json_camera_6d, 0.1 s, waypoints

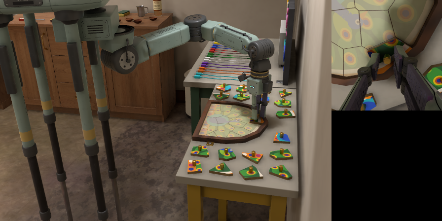R 342 10 1455, 5 90 44, 70 -35 62, 24. Base. Camera 707, -5 -90 -44
{"arm": {"position": [0.342, 0.010, 1.455], "rotation": [-0.710, -0.276, 0.647, 0.702, -0.346, 0.623], "gripper": 0.024}, "base": [0.000, 0.000, 0.000]}

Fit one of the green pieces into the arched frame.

{"arm": {"position": [0.340, -0.005, 1.448], "rotation": [-0.703, -0.282, 0.653, 0.710, -0.343, 0.615], "gripper": 0.024}, "base": [0.000, 0.000, 0.000]}
